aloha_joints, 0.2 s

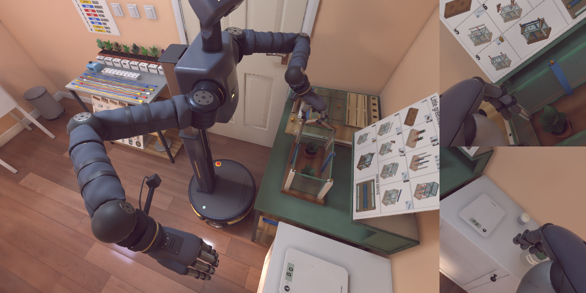R joints 75 144 -74 105 127 -66 -42, 161 -621 358, 0 0 -100, 100 0 0, 96, tips 15 -12 123, 21 106 124, 4 106 125, -13 107 122, -28 104 102. L joints 79 28 -85 125 42 -92 87, 463 19 237, 4 -5 -100, -99 11 -5, 36, tips 15 -21 124, 24 -72 125, 6 -72 125, -10 -40 66, -21 -40 59. Torso joints 775. Base. Camera 299 -697 913, -22 57 -79, 96 27 -8
[1.375, 0.494, -1.477, 2.184, 0.735, -1.610, 1.527, 0.38, 0.015, -0.021, 0.124, 0.024, -0.072, 0.125, 0.006, -0.072, 0.125, -0.010, -0.040, 0.066, -0.021, -0.040, 0.059, 1.318, 2.519, -1.285, 1.829, 2.218, -1.144, -0.729, 1.00, 0.015, -0.012, 0.123, 0.021, 0.106, 0.124, 0.004, 0.106, 0.125, -0.013, 0.107, 0.122, -0.028, 0.104, 0.102, 0.775, 0.000, 0.000, 0.000]

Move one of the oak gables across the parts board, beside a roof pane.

[1.339, 0.668, -1.470, 2.234, 0.725, -1.517, 1.443, 0.37, 0.015, -0.021, 0.124, 0.024, -0.072, 0.125, 0.006, -0.072, 0.125, -0.010, -0.041, 0.066, -0.022, -0.040, 0.058, 1.318, 2.520, -1.285, 1.829, 2.217, -1.143, -0.729, 1.00, 0.015, -0.012, 0.123, 0.021, 0.106, 0.124, 0.004, 0.106, 0.125, -0.013, 0.107, 0.122, -0.028, 0.104, 0.102, 0.775, 0.000, 0.000, 0.000]
